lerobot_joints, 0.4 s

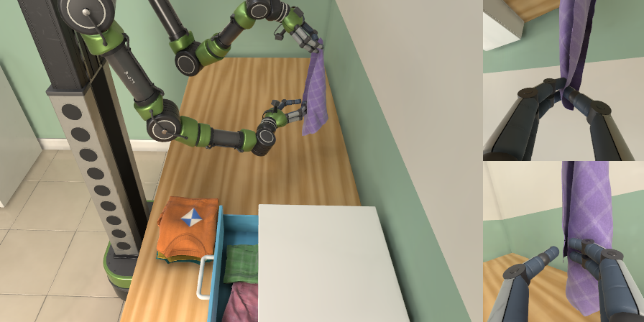R joints -14 12 59 107 -65 -30, 641 67 997, 81 56 16, 57 -83 0, 14, tips 0 -15 144, 12 16 146, -12 16 146. L joints -21 21 118 -34 -82 -90, 672 47 1231, 72 -39 -58, 48 88 0, 0, tips 0 3 145, 12 -2 146, -12 -4 148. Torso joints 723. Base. Camera 470 -1089 1765, -3 74 -67, 100 3 -1
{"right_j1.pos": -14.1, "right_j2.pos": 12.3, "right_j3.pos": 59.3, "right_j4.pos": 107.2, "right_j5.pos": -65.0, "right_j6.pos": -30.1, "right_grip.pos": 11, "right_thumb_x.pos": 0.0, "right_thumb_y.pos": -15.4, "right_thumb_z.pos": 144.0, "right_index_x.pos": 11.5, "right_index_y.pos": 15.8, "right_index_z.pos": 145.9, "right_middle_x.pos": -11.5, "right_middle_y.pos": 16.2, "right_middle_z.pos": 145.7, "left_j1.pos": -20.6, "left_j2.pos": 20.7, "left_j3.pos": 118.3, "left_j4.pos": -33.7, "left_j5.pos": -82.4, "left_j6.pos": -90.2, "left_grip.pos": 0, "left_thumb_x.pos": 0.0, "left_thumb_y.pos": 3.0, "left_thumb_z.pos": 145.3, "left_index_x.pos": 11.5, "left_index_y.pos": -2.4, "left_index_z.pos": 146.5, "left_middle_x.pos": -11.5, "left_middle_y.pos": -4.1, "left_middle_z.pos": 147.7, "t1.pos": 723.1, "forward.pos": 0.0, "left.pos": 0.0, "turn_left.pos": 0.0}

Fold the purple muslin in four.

{"right_j1.pos": -13.4, "right_j2.pos": 12.9, "right_j3.pos": 58.6, "right_j4.pos": 106.9, "right_j5.pos": -65.6, "right_j6.pos": -29.9, "right_grip.pos": 3, "right_thumb_x.pos": 0.0, "right_thumb_y.pos": -10.3, "right_thumb_z.pos": 145.5, "right_index_x.pos": 11.5, "right_index_y.pos": 8.9, "right_index_z.pos": 146.6, "right_middle_x.pos": -11.5, "right_middle_y.pos": 9.8, "right_middle_z.pos": 146.4, "left_j1.pos": -20.6, "left_j2.pos": 20.7, "left_j3.pos": 118.3, "left_j4.pos": -33.7, "left_j5.pos": -82.4, "left_j6.pos": -90.2, "left_grip.pos": 0, "left_thumb_x.pos": 0.0, "left_thumb_y.pos": -20.6, "left_thumb_z.pos": 130.8, "left_index_x.pos": 11.5, "left_index_y.pos": 15.3, "left_index_z.pos": 136.8, "left_middle_x.pos": -11.5, "left_middle_y.pos": 17.9, "left_middle_z.pos": 136.0, "t1.pos": 723.1, "forward.pos": 0.0, "left.pos": 0.1, "turn_left.pos": 0.0}
